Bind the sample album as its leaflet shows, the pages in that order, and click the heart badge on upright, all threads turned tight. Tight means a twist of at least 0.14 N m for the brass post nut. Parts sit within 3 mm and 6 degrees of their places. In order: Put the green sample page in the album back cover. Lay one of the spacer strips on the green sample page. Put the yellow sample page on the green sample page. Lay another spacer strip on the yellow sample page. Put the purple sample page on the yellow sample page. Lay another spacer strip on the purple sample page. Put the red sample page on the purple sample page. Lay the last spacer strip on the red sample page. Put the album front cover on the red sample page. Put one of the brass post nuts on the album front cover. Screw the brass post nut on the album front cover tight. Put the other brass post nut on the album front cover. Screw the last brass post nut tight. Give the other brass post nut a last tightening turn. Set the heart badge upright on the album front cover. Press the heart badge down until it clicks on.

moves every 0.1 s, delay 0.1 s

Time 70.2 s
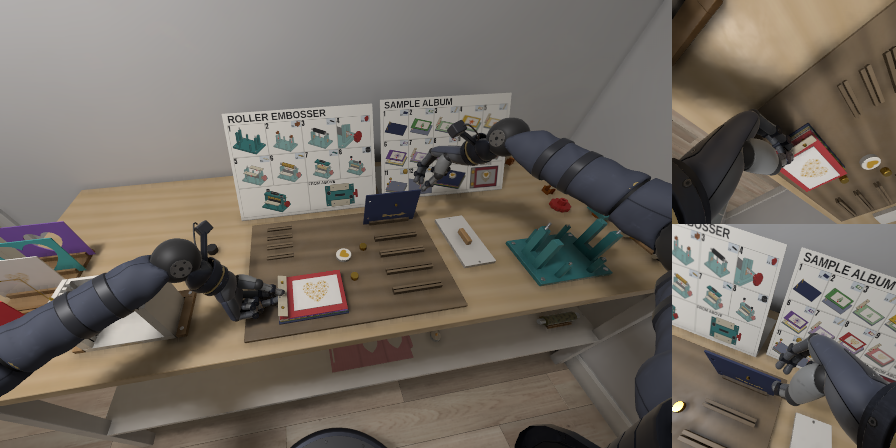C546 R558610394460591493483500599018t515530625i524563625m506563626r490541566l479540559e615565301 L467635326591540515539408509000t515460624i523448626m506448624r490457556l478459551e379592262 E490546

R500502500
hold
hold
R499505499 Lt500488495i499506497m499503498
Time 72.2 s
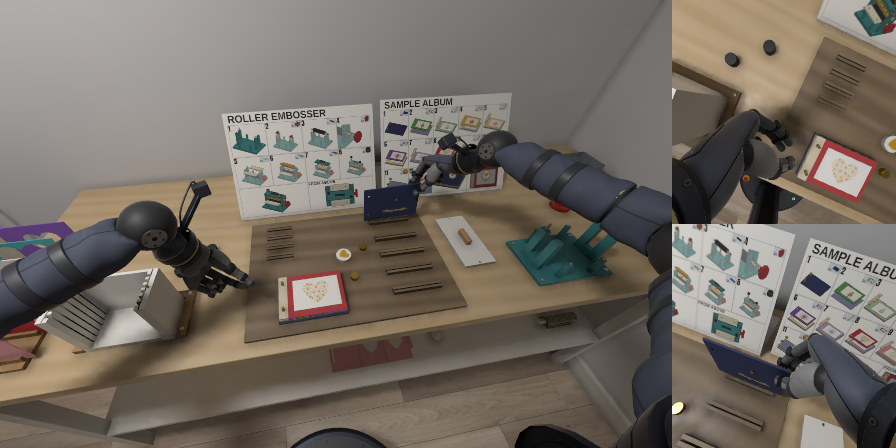C546 R553612393460591494484500599000t515540624i524554625m506554625r490541561l479540556e614566302 L451622327568572488562435456013t515467625i523439625m506439625r490459566l479461559e376578266 E490546

R461489494r500500497l500501498 L495497502505510508500
R465496494e490496511 L498498501502505504500
R477498496r500501497l500500498 L499500500501502501500
R490498498 L500500499
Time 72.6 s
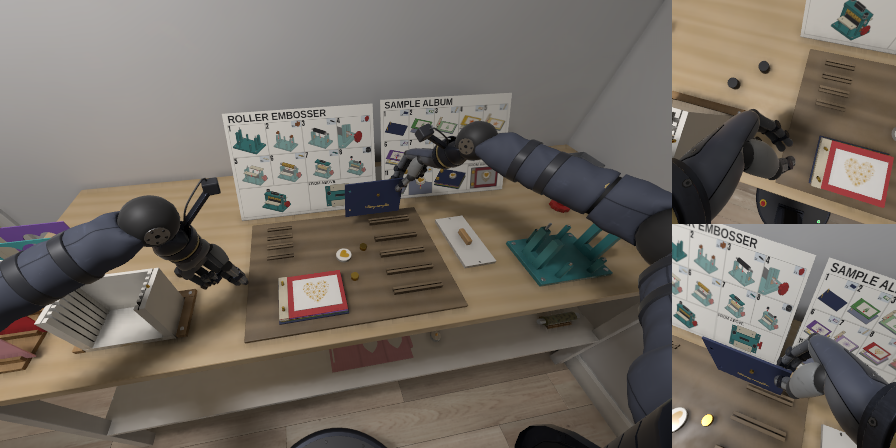C546 R539609391460592494484500599000t515540624i524554625m506553625r490541558l479541553e611564305 L450621328561578485561442447013t515467625i523439625m506439625r490460566l479461559e376577267 E490546

Rl500501498
Rr499501498
hold
R498500500
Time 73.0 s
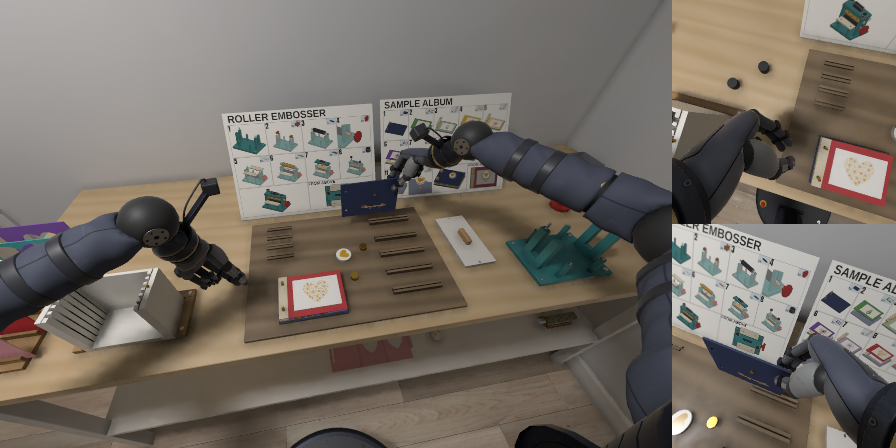C546 R538608391460591493484500599000t515540624i524554625m506553625r490542556l478542551e610564305 L450621328561578486561442447013t515467625i523439625m506439625r490460566l479461559e376577267 E490546

R488498498
R476496496
R462493494
R454491490499500500500
